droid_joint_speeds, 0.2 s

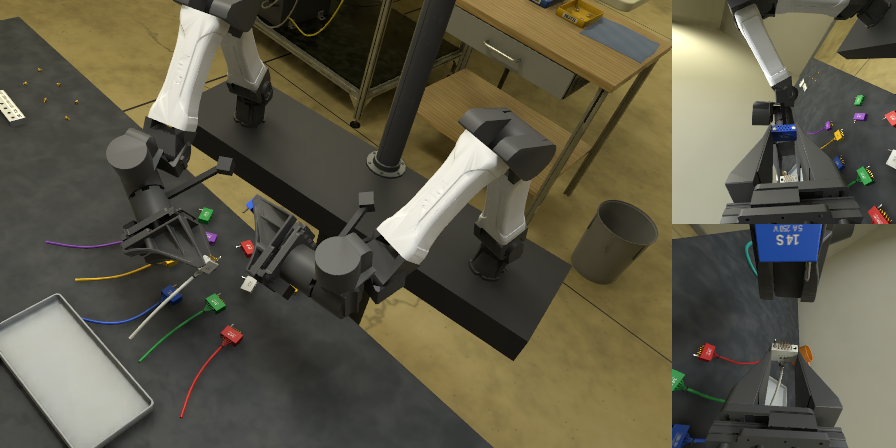R joints 16 31 114 -33 42 109, 496 -13 975, 39 88 -25, 61 -5 79, 31. L joints 18 24 117 -37 16 110, 399 8 1041, -4 -100 -7, -56 8 -82, 31. Camera 922 369 1659, -65 -30 -70, -57 80 19

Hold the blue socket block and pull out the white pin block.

[-0.01, 0.00, 0.00, 0.04, 0.09, 0.00, 0.65, 0.01, 0.00, 0.01, -0.12, -0.08, 0.05, 0.65]
